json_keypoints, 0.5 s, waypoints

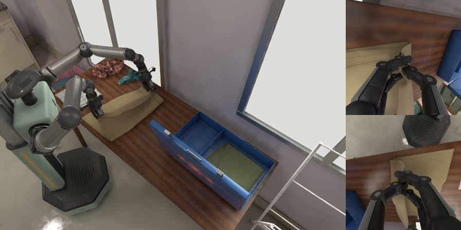R 375 -73 196, 2 -8 -100, -43 90 -8, 0, tips 0 -3 142, 23 -9 140, 0 15 147, -23 -5 143. L 752 104 103, 21 -43 -88, 37 -79 48, 2, tips 0 6 144, 23 9 140, 0 -15 147, -23 -1 145. Base. Camera 490 -1106 1452, 20 57 -80, 94 -33 0
{"right": {"points": [372.8, -63.3, 315.6, 379.8, -82.5, 196.9, 371.0, -64.1, 195.1], "thumb": [0.0, -2.8, 142.5], "index": [23.0, -9.0, 139.8], "middle": [0.0, 15.4, 147.5], "ring": [-23.0, -5.4, 143.1]}, "left": {"points": [727.7, 155.8, 208.2, 756.7, 95.0, 108.2, 748.3, 112.9, 97.5], "thumb": [0.0, 5.6, 144.0], "index": [23.0, 9.3, 140.2], "middle": [0.0, -14.5, 147.1], "ring": [-23.0, -1.5, 145.4]}, "base": [0.0, 0.0, 0.000]}

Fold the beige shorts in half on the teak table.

{"right": {"points": [375.7, -70.9, 314.9, 383.4, -90.3, 196.3, 374.9, -72.2, 194.5], "thumb": [0.0, 17.2, 128.5], "index": [23.0, -9.2, 139.7], "middle": [0.0, -3.9, 139.8], "ring": [-23.0, -11.8, 139.4]}, "left": {"points": [733.7, 145.7, 207.3, 761.8, 85.8, 106.6, 754.4, 101.8, 97.1], "thumb": [0.0, -18.8, 127.8], "index": [23.0, 10.1, 139.8], "middle": [0.0, 4.1, 139.8], "ring": [-23.0, 10.4, 138.7]}, "base": [-4.5, 3.3, 0.007]}
